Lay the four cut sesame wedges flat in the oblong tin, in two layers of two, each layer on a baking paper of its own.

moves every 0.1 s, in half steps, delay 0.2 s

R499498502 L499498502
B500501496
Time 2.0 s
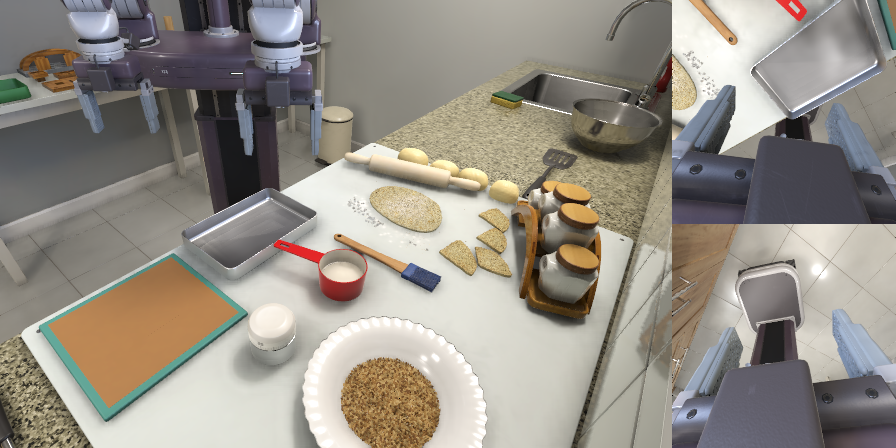C537 R401579428500600501400500492094e392459458 L481569392500600499400500492094e479468447

B501502486
B503504472
B504506459
B505507447
B506508438
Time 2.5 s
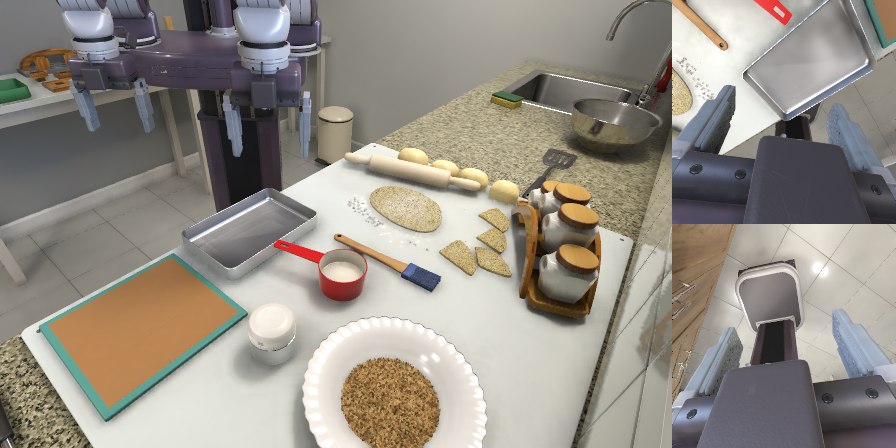C537 R397579429500600501400500499094e390459460 L473569388500600499400500500094e475468442

B507510431
B507510427
B507510425
B507510426
B507510430
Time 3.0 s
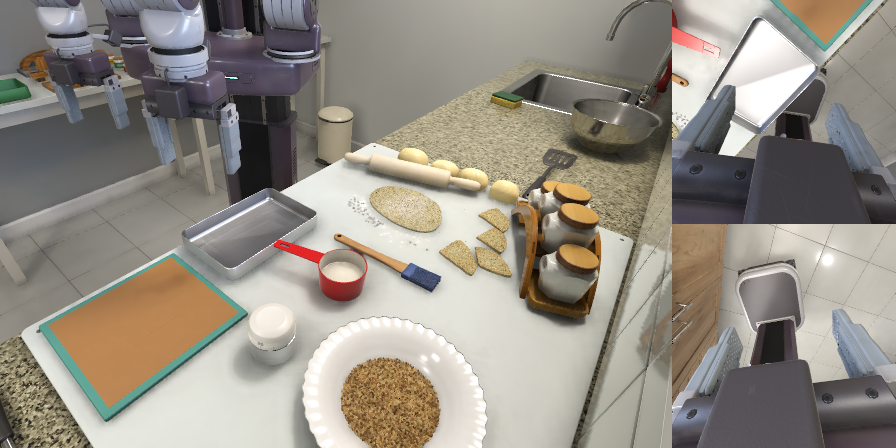C537 R382579437500600501403500525094e383459468 L445569377500600500403500525094e461468429

B506509436
B505508446
B504506458
B503504470
B501502484
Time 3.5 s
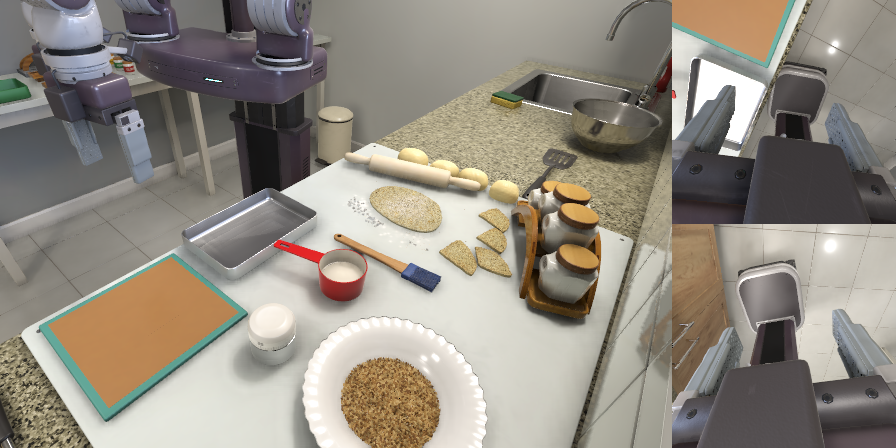C537 R372579445500600501411500546094e380459476 L420569373500600500411500546094e447468421

hold
hold
hold
hold
hold
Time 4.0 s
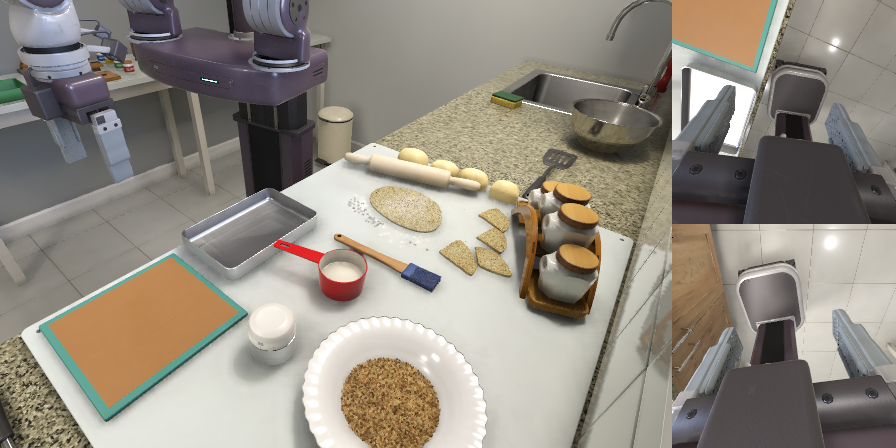C537 R370579447500600501412500548094e379459477 L417569374499600500413500548094e445468420

L505516487500504500491
L510534472500506500476
L512548460500510500500
L516554452500512500485
L518560447499512502500
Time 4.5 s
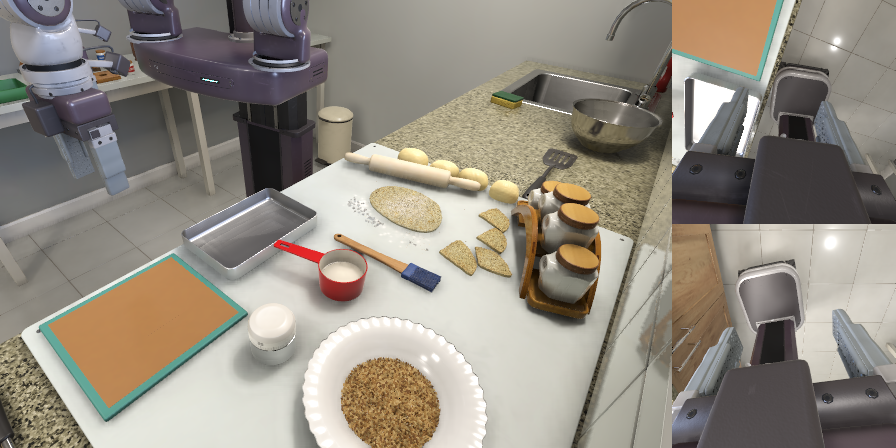C537 R370579447500600501412500548094e379459477 L419577366500600500415500553057e444473414

L518562447497512501488
L516558452498512499500
L514550456498510499492
L512542462497508501500
L510534470497506501500
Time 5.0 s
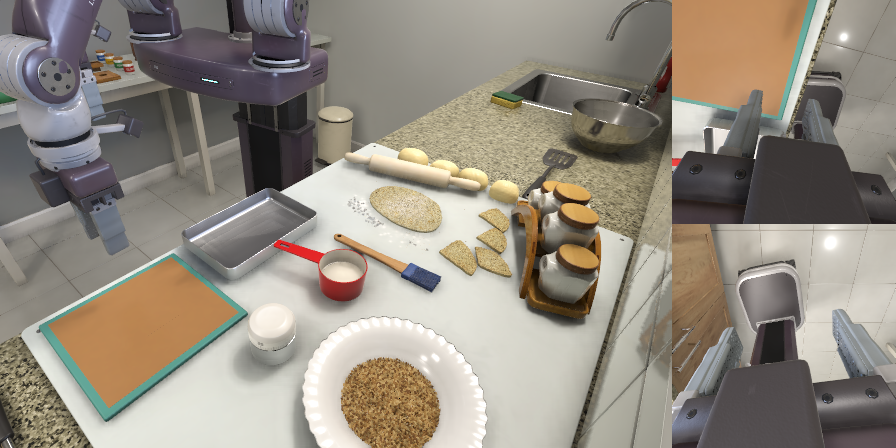C537 R370579447500600501412500548094e379459478 L423593353500600501421499562035e444489402

L504518484
L502504496498502499500
hold
hold
hold
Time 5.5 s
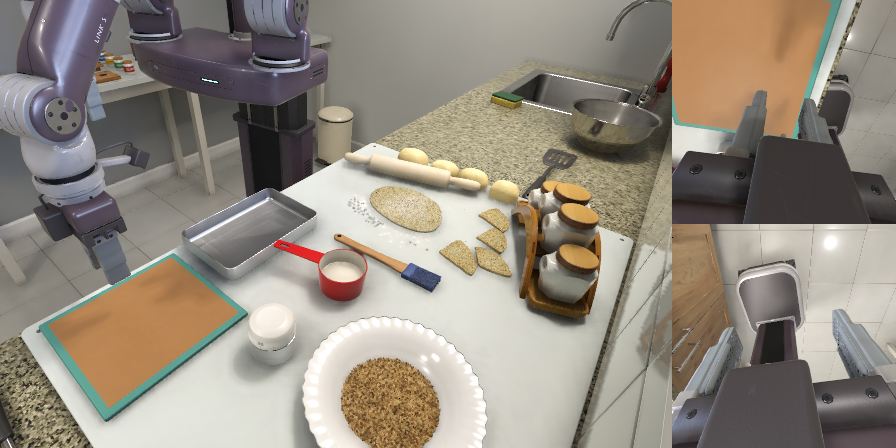C537 R370579447500600501412500548094e379459478 L424597350500600500423500564035e444494399

hold
L499496502
hold
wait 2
L501520503
L501544503
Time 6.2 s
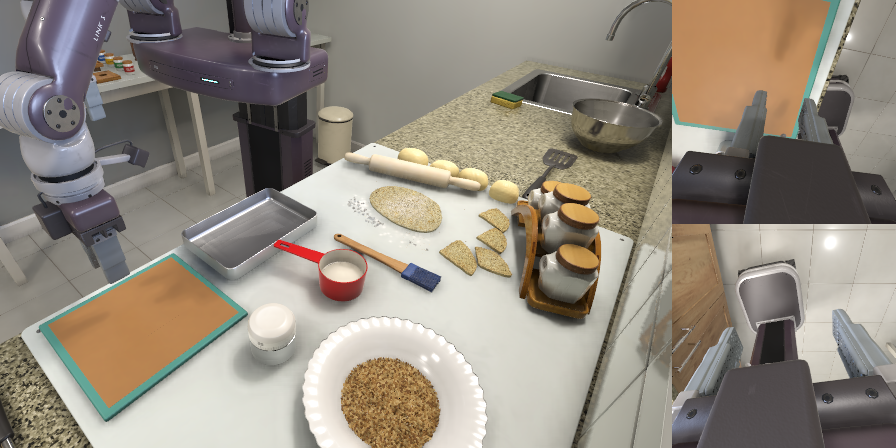C537 R370579447500600501412500548094e379459477 L424596350500600500423500564035e444494399

L500554500
L500550500
L501542503
L501532503
L500522504
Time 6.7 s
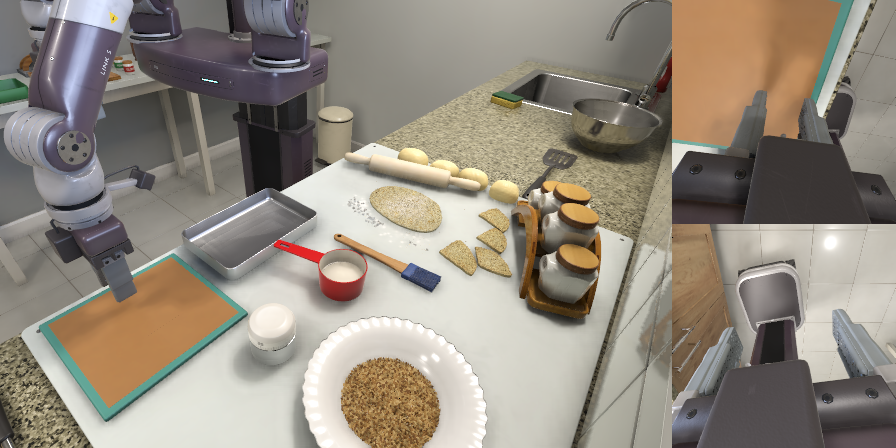C537 R370579447500600501412500548094e379459477 L424608349500600500423500564035e443503396

L499514502
L500514504
hold
hold
L500514504502500501490
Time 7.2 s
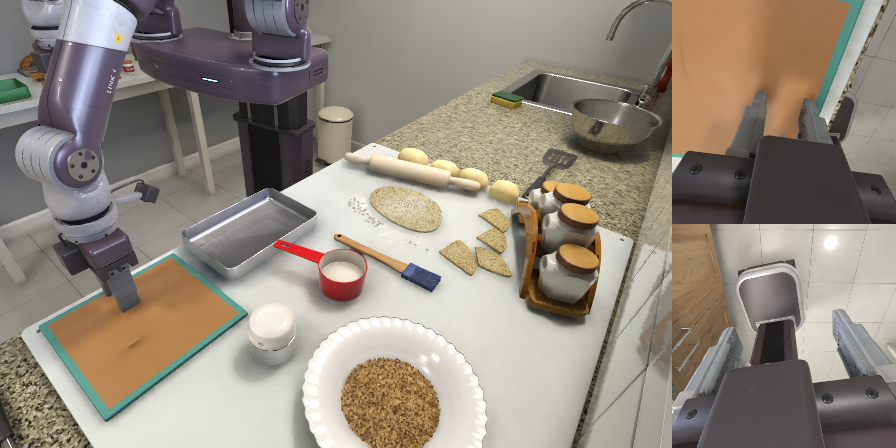C537 R370579447500600501412500548094e379459477 L424611349499600499423500564035e443505395

L502514505500500500490
L502514505500500500490
L502514505502500501490
L503514503502500501491
L503514503500500500492
